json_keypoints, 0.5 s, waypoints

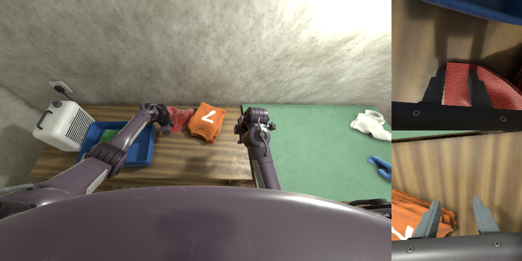R 443 -211 152, 14 0 -99, -99 0 -14, 44. L 567 171 -4, 7 1 -100, 98 18 7, 30. Base. Head 0 60. Camera 120 0 780, 50 0 -87, 0 -100 0
{"right": {"points": [426.6, -210.8, 271.0, 474.8, -211.4, 156.6, 411.4, -211.2, 147.8]}, "left": {"points": [558.4, 169.4, 115.4, 591.2, 175.7, -2.5, 542.1, 166.7, -6.1]}, "base": [0.0, 0.0, 0.000], "head": [-0.001, 1.048]}

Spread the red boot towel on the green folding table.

{"right": {"points": [426.9, -210.8, 271.0, 475.1, -211.4, 156.6, 411.7, -211.2, 147.8]}, "left": {"points": [562.5, 170.3, 111.3, 591.7, 175.8, -6.9, 550.2, 168.1, -9.9]}, "base": [0.1, -0.1, 0.000], "head": [0.000, 1.047]}
